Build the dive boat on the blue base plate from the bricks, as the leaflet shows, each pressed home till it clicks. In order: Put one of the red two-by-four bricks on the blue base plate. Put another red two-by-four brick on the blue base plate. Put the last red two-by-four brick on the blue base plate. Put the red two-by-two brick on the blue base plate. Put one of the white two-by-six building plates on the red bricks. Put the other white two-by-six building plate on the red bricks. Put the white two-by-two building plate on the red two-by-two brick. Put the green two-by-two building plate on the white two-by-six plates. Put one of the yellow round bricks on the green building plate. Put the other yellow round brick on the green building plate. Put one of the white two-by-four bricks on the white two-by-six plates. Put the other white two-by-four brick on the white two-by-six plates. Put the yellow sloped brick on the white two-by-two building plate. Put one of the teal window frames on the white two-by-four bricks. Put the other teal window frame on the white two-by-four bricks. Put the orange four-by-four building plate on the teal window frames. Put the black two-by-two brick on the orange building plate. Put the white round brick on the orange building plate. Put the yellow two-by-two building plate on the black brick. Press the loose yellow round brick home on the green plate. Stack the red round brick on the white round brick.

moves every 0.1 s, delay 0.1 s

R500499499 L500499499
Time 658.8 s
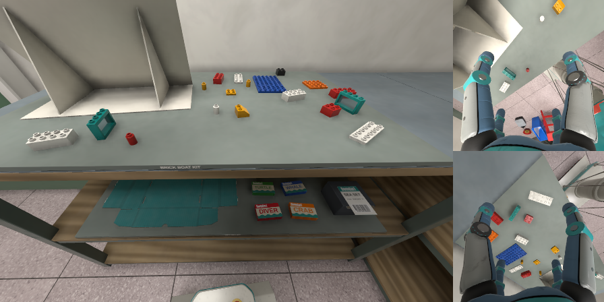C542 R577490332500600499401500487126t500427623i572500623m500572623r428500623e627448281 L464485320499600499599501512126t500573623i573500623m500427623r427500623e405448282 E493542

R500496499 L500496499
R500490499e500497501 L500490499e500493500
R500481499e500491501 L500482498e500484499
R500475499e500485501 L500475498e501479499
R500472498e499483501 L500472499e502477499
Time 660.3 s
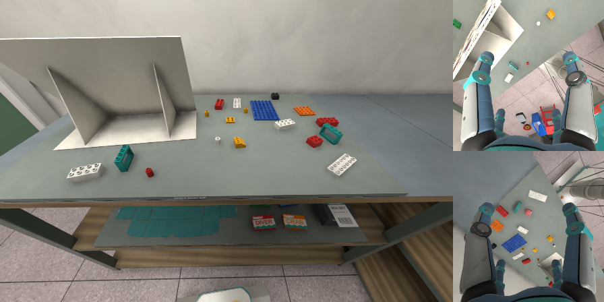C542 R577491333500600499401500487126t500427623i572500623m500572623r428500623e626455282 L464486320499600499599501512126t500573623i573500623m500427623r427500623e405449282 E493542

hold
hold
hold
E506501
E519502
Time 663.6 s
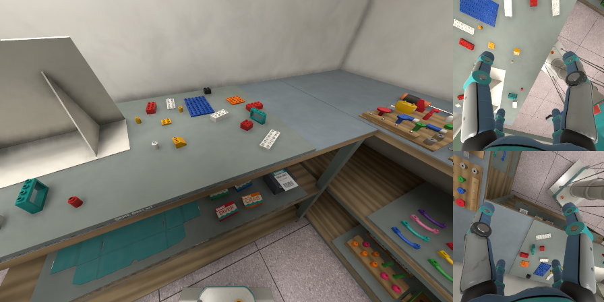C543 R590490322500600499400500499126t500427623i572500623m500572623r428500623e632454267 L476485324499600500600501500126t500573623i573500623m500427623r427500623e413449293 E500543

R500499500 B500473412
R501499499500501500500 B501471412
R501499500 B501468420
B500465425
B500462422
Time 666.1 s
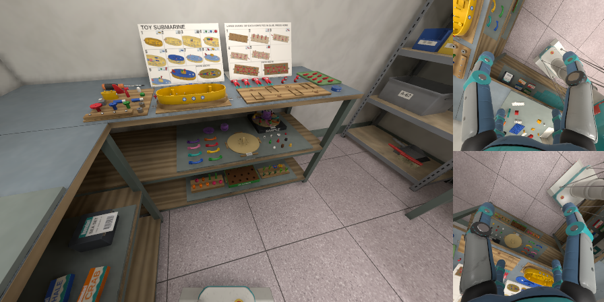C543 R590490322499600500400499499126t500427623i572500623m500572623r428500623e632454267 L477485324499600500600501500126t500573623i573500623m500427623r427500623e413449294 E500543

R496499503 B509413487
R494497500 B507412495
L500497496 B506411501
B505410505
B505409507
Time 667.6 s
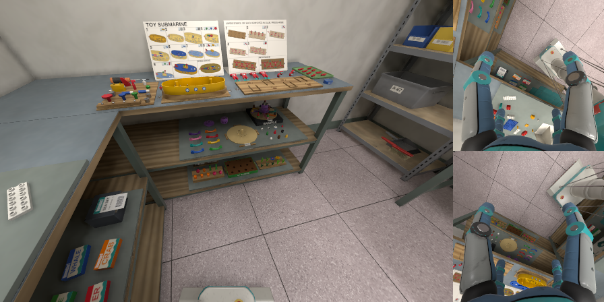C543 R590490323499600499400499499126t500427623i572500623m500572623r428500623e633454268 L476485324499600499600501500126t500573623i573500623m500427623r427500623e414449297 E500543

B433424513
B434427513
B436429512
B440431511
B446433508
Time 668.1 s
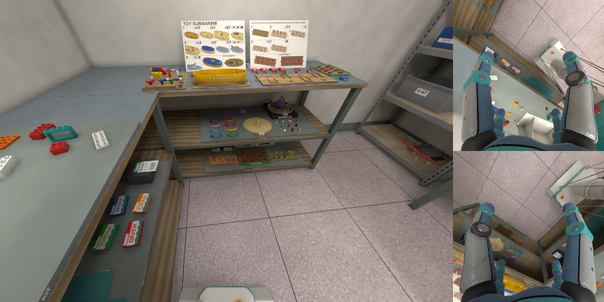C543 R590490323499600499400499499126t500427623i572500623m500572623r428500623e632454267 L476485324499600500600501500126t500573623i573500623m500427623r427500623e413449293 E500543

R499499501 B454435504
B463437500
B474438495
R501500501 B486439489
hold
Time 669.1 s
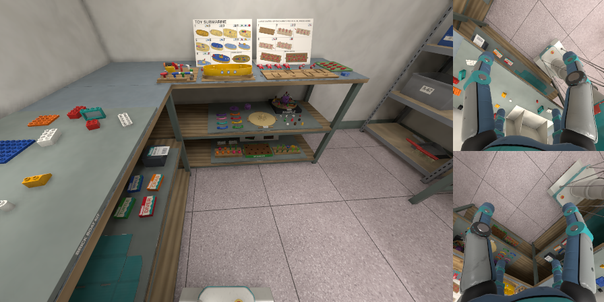C543 R589490323499600499400499499126t500427623i572500623m500572623r428500623e632454266 L476485324499600499600501500126t500573623i573500623m500427623r427500623e413449293 E500543

R502498498
hold
R503499499
R498499501
R497498501 L497499500 B499500502 E504500
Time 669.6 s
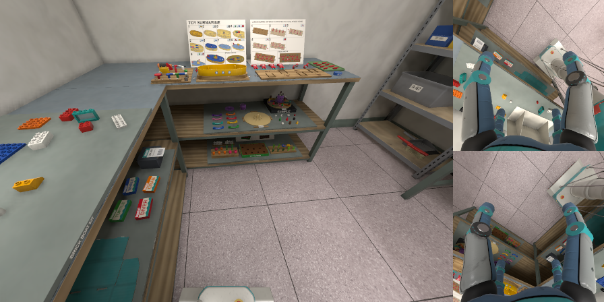C543 R590490323499600499400499499126t500427623i572500623m500572623r428500623e632454266 L476485324499600499600501500126t500573623i573500623m500427623r427500623e413449293 E500543

R500498497 L500498497 E523497
R512497490501503500500 L512498494500503500500 E553491
R500501500500500500500 L501497501500500500500 E587485
R491500513499498499500 L490503506499498500500 E615481
E631478
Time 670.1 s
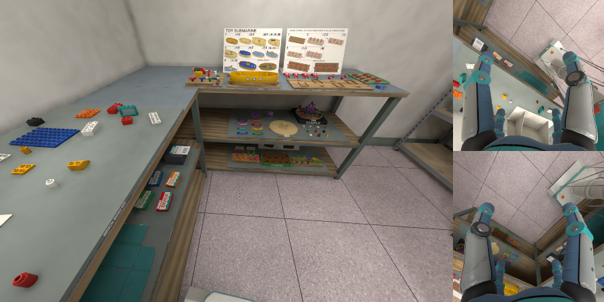C540 R614491292500600499404500529126t500427623i572500623m500572623r428500623e638455224 L506487327499600499596501470126t500573623i573500623m500427623r427500623e437450315 E517540

R502497493501500500500 L502496493501500500500 E632478
R502497490501501500500 L503495493501501499500 E616481
R500499497 L502499499 E587486
L502501502 E551492
R500499498 L501499499
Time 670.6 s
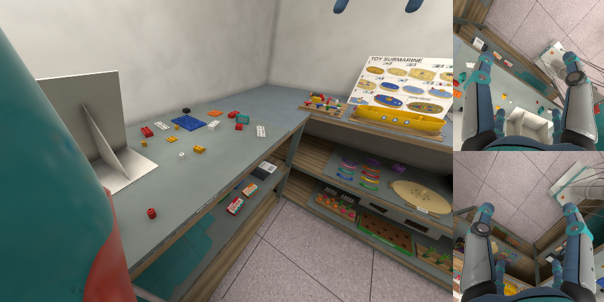C535 R631493222499600500433500575126t500427623i572500623m500572623r428500623e617458153 L557488308500600500566500425126t500573623i573500623m500427623r427500623e492452335 E549535

R499498496500501500500
hold
hold
hold
hold
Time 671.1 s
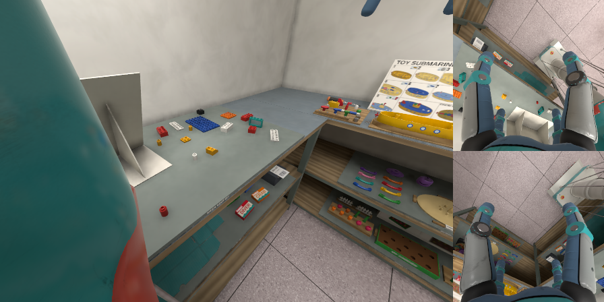C534 R631493215499600500438500579126t500427623i572500623m500572623r428500623e613458147 L562489305499600500562500422126t500573623i573500623m500427623r427500623e498452336 E552534

hold
Li505500498r495500498
Li512500494r488500494
Li516500491r484500491
hold
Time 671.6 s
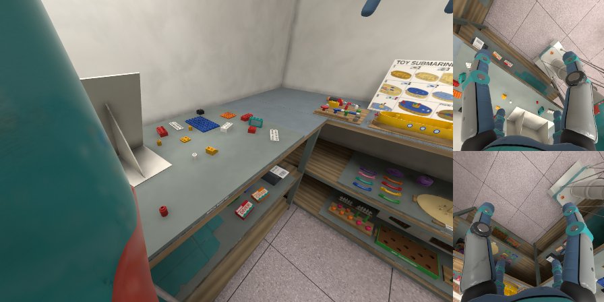C534 R631493215499600500438500579126t500427623i572500623m500572623r428500623e613458147 L562489305499600500562500422126t500573623i580500620m500427623r420500620e498452336 E552534

Li511500492r489500492
R499498500 Li510500492r490500492
hold
hold
L493498502
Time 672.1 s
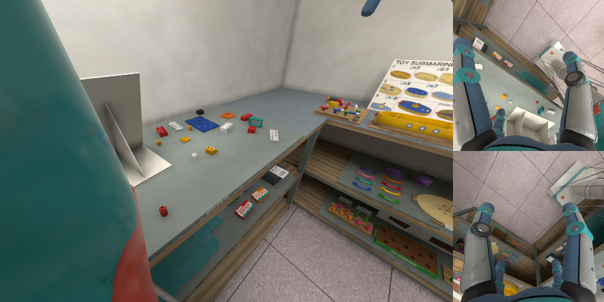C534 R631493215499600500438500579126t500427623i572500623m500572623r428500623e613458147 L562489305499600500562500422126t500573623i595500609m500427623r405500609e498452336 E552534

L486498505500498500500e487493508
L475497511500495500500e475489514
L464496517500493500500e466492519
L453496522500491500500
L447495525500488500500
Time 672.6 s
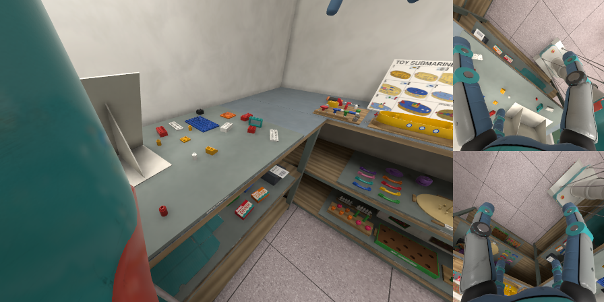C534 R631493215499600500438500579126t500427623i572500623m500572623r428500623e613458147 L547488312500600500569500428126t500573623i596500608m500427623r404500608e483449344 E552534

R499499500 L444494526500486500500
L444494526500486501500
L444495526500485501500
L444495526500484500500
L444495526500483500500
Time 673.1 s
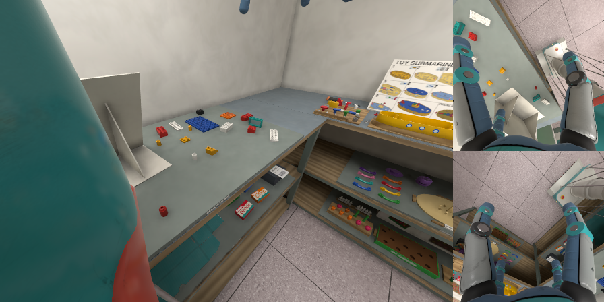C534 R631493215499600500438500579126t500427623i572500623m500572623r428500623e613458147 L517486326500600500586500450126t500573623i596500608m500427623r404500608e450448351 E552534

L443495526500483501500
L444495526500483501500
L444494526500482500500
L444494527500482500500
L444495527500482500500
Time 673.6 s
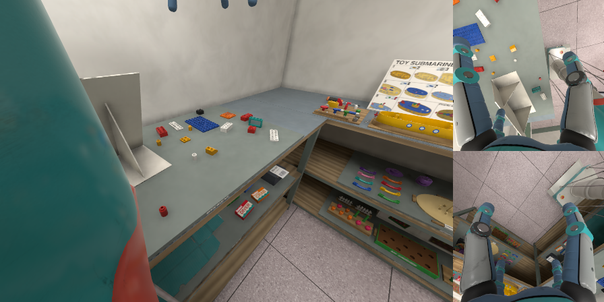C534 R631493215499600500438500579126t500427623i572500623m500572623r428500623e613458147 L488483341500600499598500480126t500573623i596500608m500427623r404500608e416444341 E552534

L444495526500482501500
L444495526500482501500
L444495526501482500500
L444495527501483500500e471494465
L443495526500483501500e477497470
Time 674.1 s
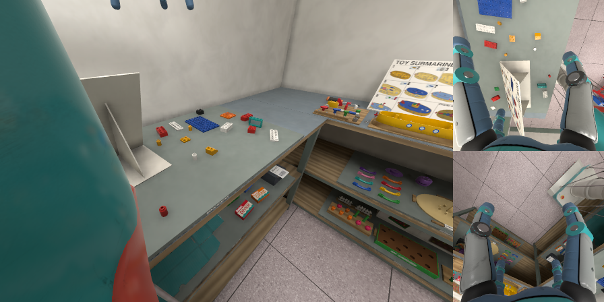C534 R631493215499600500438500578126t500427623i572500623m500572623r428500623e613458147 L458482355500600500599500513126t500573623i596500608m500427623r404500608e395439321 E552534

L444495526500484501500e482497474
L444495526500485501500e487496478
L444495526501485500500e491497483
L444495526501486500500e494498488
L446495525500487501500e497499494
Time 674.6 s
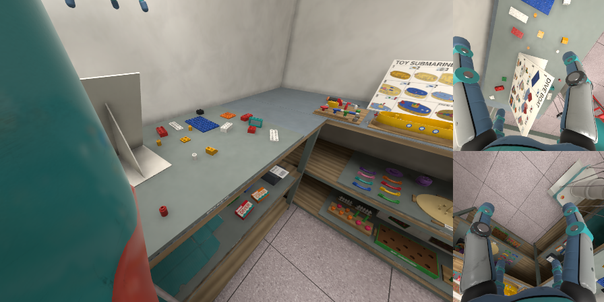C534 R631493215499600500438500579126t500427623i572500623m500572623r428500623e613458147 L428480369500600500591500541126t500573623i596500608m500427623r404500608e388438310 E552534

L451496523500489501500
L459496519501492500500
L471497513501495500500
L483497507500497501500
L492498503
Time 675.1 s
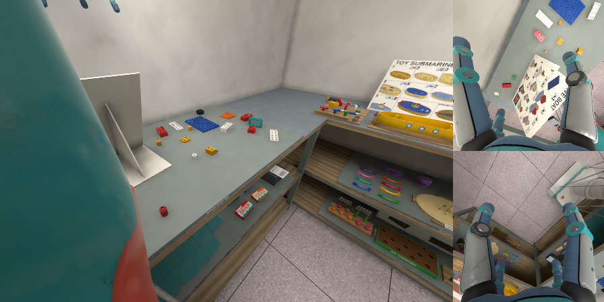C534 R631493215499600500438500579126t500427623i572500623m500572623r428500623e613458147 L409478378500600500585500553126t500573623i596500608m500427623r404500608e389438310 E552534

L498499501
hold
hold
hold
hold
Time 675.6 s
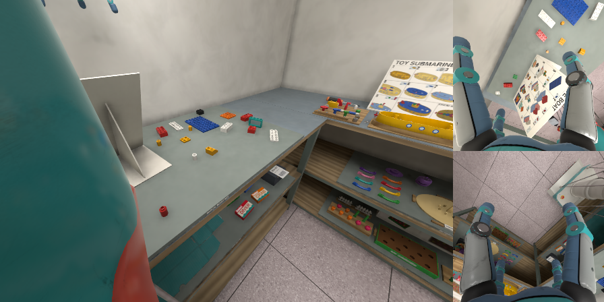C534 R631493215499600500438500579126t500427623i572500623m500572623r428500623e613458147 L409478379499600499585501553126t500573623i596500608m500427623r404500608e389438310 E552534

L500498500
hold
L499498500
hold
hold
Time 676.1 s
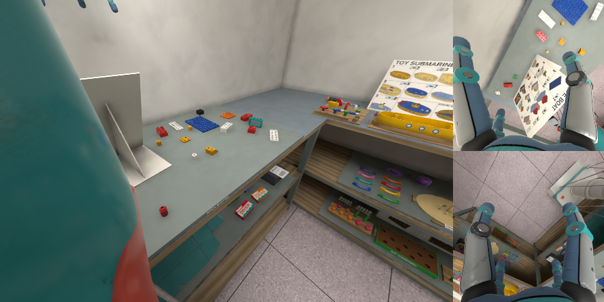C534 R631493215499600500438500579126t500427623i572500623m500572623r428500623e613458147 L409478379499600500585501553126t500573623i596500608m500427623r404500608e389438310 E552534

hold
Lt500491500m500509500
Lt500488500m500512500
Lt500489500m500511500
Lt500492499m500510499
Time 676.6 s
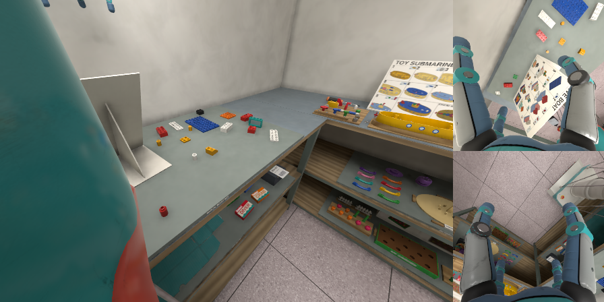C534 R631493215499600500438500579126t500427623i572500623m500572623r428500623e613458147 L409478379499600499585501553112t500563624i596500608m500437624r404500608e389438310 E552534

Lt500493500m500511500
Lt500494500m500511500
Lt500494500m500512500
Lt500494500m500512500
Lt500493500m500512500
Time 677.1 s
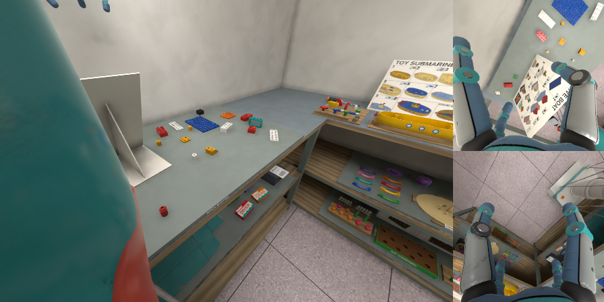C534 R631493215499600500438500579126t500427623i572500623m500572623r428500623e613458147 L409478379499600499585501553087t500553623i596500608m500452623r404500608e389438310 E552534

Lt500493500m500512500
Lt500492500m500512500
Lt500492500m500512500
Lt500489500m500512500
Lt500488500m500506500
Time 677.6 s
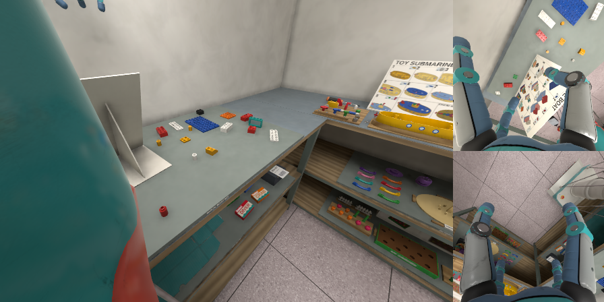C534 R631493215499600500438500579126t500427623i572500623m500572623r428500623e613458147 L409478379499600499585501553055t500540623i596500608m500471623r404500608e389438310 E552534

Lt500488500m500506500
Lt500487500
Lt500496499i499500501m500508498r501500501
Lt500487494i497500503m500522490r503500503
Lt500496499i500500501m500505498r500500501
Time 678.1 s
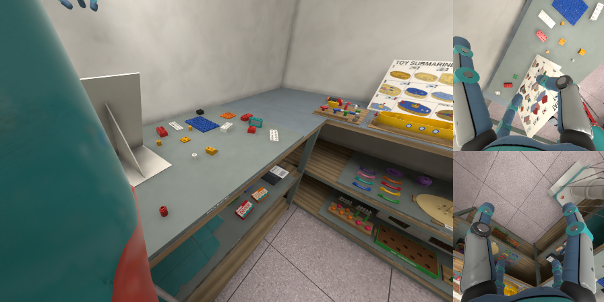C534 R631493215499600500438500579126t500427623i572500623m500572623r428500623e613458147 L409478379499600499585501553028t500524622i596500609m500483621r404500609e389438310 E552534

Lt500488496i497500503m500512494r503500503
Lt500503503i501500499m500488505r499500499
hold
hold
R499499501 L499499500 B501499500
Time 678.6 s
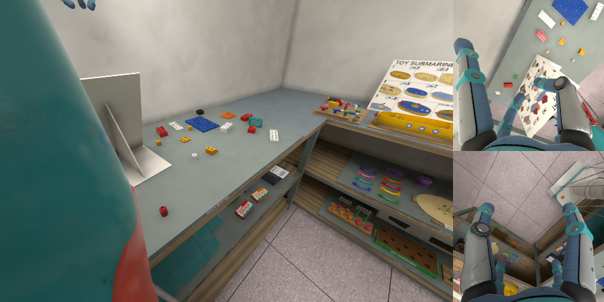C534 R631493215499600500438500579126t500427623i572500623m500572623r428500623e613458147 L409478379499600499585501553029t500522623i594500610m500479623r406500610e389438310 E552534

Li502500498r498500498 B509499501
B524499502
R503500502 L504499502500500500500 B538499508
Li503500497r497500497 B547501514
L502500503 B550501516
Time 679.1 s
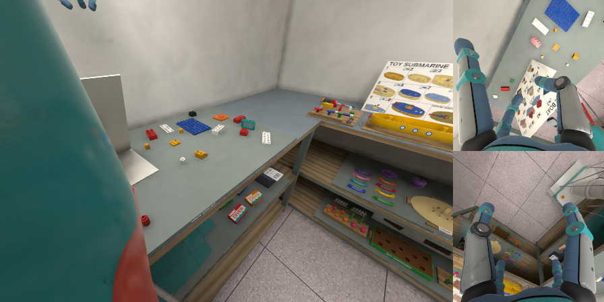C535 R631494216499600500438500579126t500427623i572500623m500572623r428500623e613458147 L409478379500600500585501553032t500523623i594500610m500477623r406500610e388438310 E552534

B545502515
B534502513
B519502509
B513503506
B520503507
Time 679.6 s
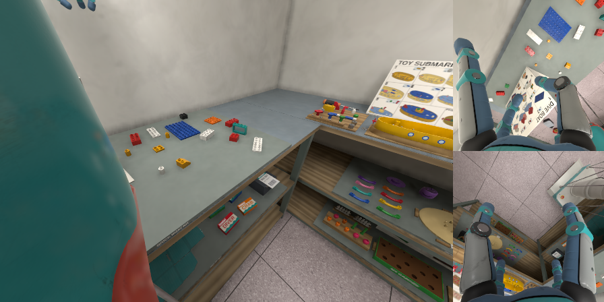C534 R631493216499600500438500578126t500427623i572500623m500572623r428500623e613458148 L408478379500600500585500553032t500523623i594500610m500477623r406500610e389438310 E552534

B534504511
B545503513
B550503513
B548502515
B539503510
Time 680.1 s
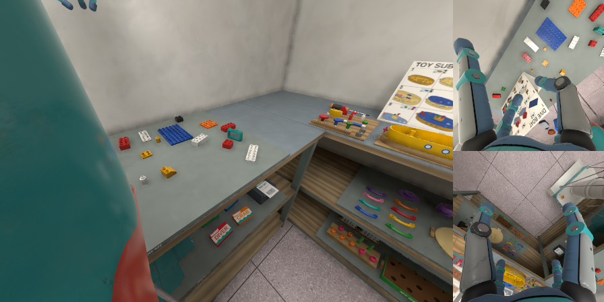C535 R631494216499600499438500578126t500427623i572500623m500572623r428500623e612458147 L409478379499600500585501553032t500523623i594500610m500477623r406500610e388438310 E552534

B525503501
hold
hold
hold
hold
